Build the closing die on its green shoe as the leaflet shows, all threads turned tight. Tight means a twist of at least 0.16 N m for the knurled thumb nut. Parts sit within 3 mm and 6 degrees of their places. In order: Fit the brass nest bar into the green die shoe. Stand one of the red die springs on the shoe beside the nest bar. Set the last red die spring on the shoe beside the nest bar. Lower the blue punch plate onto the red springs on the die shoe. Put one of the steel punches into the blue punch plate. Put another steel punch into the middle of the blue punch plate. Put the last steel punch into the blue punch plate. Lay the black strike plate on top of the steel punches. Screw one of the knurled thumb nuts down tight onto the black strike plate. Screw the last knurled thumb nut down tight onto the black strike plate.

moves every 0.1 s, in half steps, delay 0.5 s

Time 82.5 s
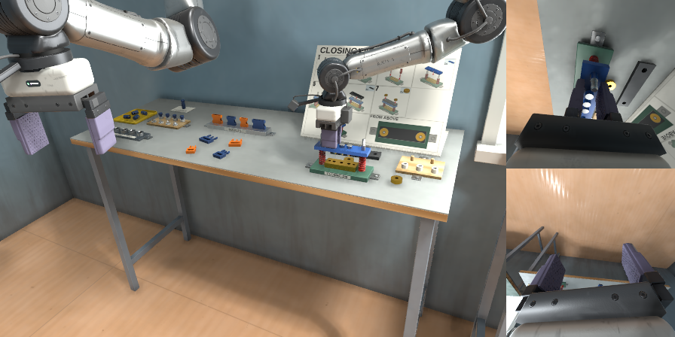C529 R435553367500600500401500516094e468531438 L545611478499600498549502587026e622537472

L500468500
L502450500
L504440503500500500535
L517452516
L534476533500498498500
L555504552
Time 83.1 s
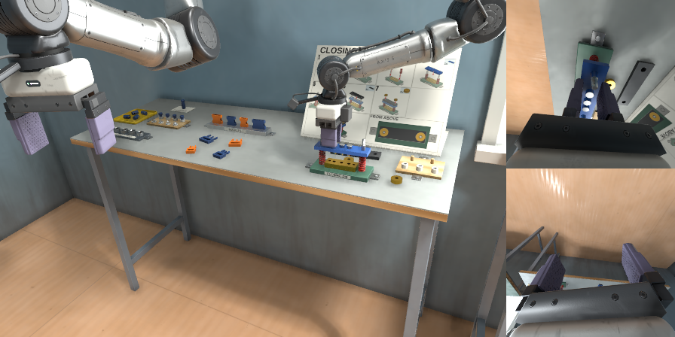C529 R435553367500600500401500516094e468531438 L544607478499600498549502587026e622536472

L565524562502498500500
L568540565502498500500
L563550560
L548554546500498498500
